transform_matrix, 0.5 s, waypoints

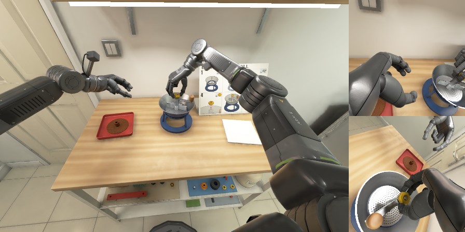R 595 -230 193, 1 2 -100, 7 100 2, 25, tips 15 26 124, 24 67 126, 7 66 126, -10 40 66, -21 39 60. L 615 -9 243, -7 -71 -71, -100 9 0, 44, tips 15 -17 124, 24 -76 125, 7 -76 125, -10 -40 66, -22 -39 60. Base. Head -20 41. Camera 87 -29 551, 69 -26 -68, -34 -94 1
right matrix: -0.998 0.067 0.014 0.595 0.068 0.997 0.022 -0.230 -0.012 0.023 -1.000 0.193; gripper: 0.025; thumb: 0.015 0.026 0.124; index: 0.024 0.067 0.126; middle: 0.007 0.066 0.126; ring: -0.010 0.040 0.066; little: -0.021 0.039 0.060
left matrix: -0.066 -0.996 -0.065 0.615 -0.702 0.093 -0.706 -0.009 0.709 -0.001 -0.706 0.243; gripper: 0.044; thumb: 0.015 -0.017 0.124; index: 0.024 -0.076 0.125; middle: 0.007 -0.076 0.125; ring: -0.010 -0.040 0.066; little: -0.022 -0.039 0.060
base: 0.000 0.000 0.000
head: -0.346 0.719

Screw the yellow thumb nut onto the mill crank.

right matrix: -0.965 0.260 0.011 0.595 0.260 0.965 0.017 -0.230 -0.007 0.019 -1.000 0.192; gripper: 0.006; thumb: 0.017 0.046 0.118; index: 0.023 0.057 0.123; middle: 0.006 0.057 0.122; ring: -0.010 0.040 0.063; little: -0.020 0.039 0.057
left matrix: -0.067 -0.996 -0.065 0.614 -0.702 0.093 -0.706 -0.009 0.709 -0.001 -0.706 0.243; thumb: 0.015 -0.018 0.124; ring: -0.010 -0.040 0.065; little: -0.021 -0.039 0.060
